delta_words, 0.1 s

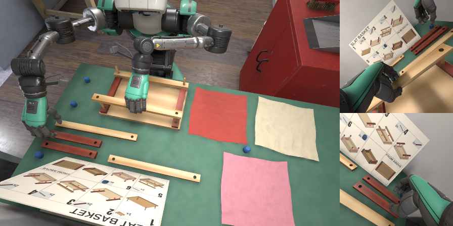R -405 589 261, 0 100 1, -14 1 -99, 34, tips 15 23 124, 21 71 125, 4 71 125, -12 72 121, -28 74 109. L -125 587 361, -1 100 -3, 27 3 96, 23, tips 15 -31 123, 21 -69 125, 5 -69 124, -13 -68 122, -28 -67 109. Base. Camera 1511, 1 88 48, 100 -1 0

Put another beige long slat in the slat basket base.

R right 0 open 1t500500500i500500500m500500500r500500500l500500500 L down 7 tipright 1 close 15t502478491i499517495m500504499r500504499l500500500
